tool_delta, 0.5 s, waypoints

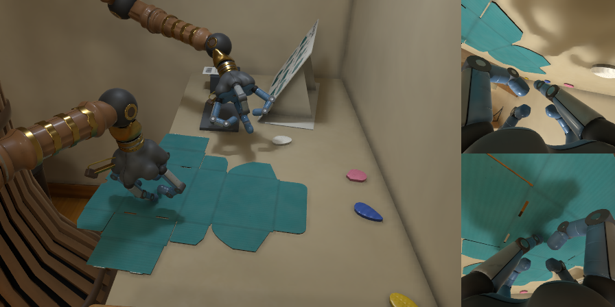R -175 670 857, 17 97 19, 35 -24 91, 12, tips 0 2 177, 34 0 132, 0 34 132, -34 0 133. L 72 595 1097, 34 62 -71, 5 74 67, 15, tips 0 0 179, 34 0 132, 0 -34 132, -34 0 132. Base. Camera 689, 2 53 85, 100 -3 0

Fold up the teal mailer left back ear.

R501496508502500500529t500472512i500500500m500500500r500500500 L501513490500499499501i500500500m500500500r500500499 B500500500
